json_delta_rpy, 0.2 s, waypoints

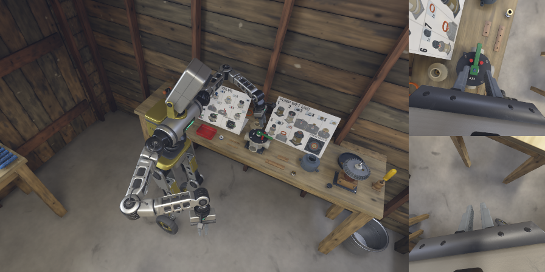R 425 -385 224, 22 -28 -94, -79 -62 0, 17. L 405 422 223, 35 1 -94, 3 -100 0, 35. Base. Camera 617 -760 1352, -32 59 -75, 87 50 2

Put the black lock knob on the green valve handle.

{"left": {"position": {"x": 0.0, "y": -0.1, "z": -0.2}}, "base": {"forward": 6.7, "left": 0.0, "turn_left": 0.0}}
